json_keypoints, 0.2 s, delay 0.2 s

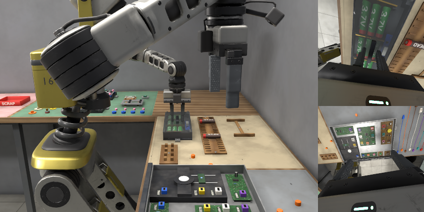R 330 -399 315, 0 0 -100, 0 -100 0, 110. L 328 271 47, 0 0 -100, 99 -13 -1, 30. Base. Camera 177 -937 449, 6 96 -27, 100 -7 -3
{"right": {"points": [329.8, -399.1, 435.1, 329.8, -334.1, 315.1, 329.8, -464.1, 315.1]}, "left": {"points": [328.6, 270.2, 166.7, 352.9, 267.5, 46.6, 303.2, 273.9, 46.8]}, "base": [0.0, 0.0, 0.000]}

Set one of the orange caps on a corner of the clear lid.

{"right": {"points": [329.7, -399.1, 435.2, 329.7, -334.1, 315.2, 329.6, -464.1, 315.2]}, "left": {"points": [329.9, 238.6, 207.5, 353.6, 231.7, 87.4, 305.6, 246.4, 87.6]}, "base": [0.1, 0.0, 0.000]}
